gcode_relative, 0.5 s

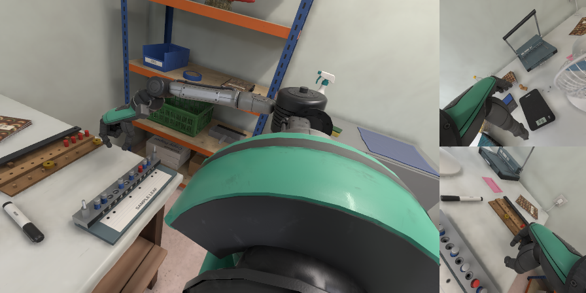R 492 -481 842, 4 3 -100, 94 34 5, 14, tips 15 26 124, 15 67 126, 6 44 75, -10 40 66, -21 39 59. L 516 241 1132, 0 0 -100, -100 0 0, 96, tips 15 12 123, 21 -106 124, 4 -106 125, -13 -107 122, -28 -104 102. Base. Head -72 30. Camera 129 -86 1226, 15 -82 -55, -93 -31 22

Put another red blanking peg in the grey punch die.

T1 G91 G1 X114.9 Y7.8 Z-3.4 A-0.6 B0.1 C0.1 S14.7
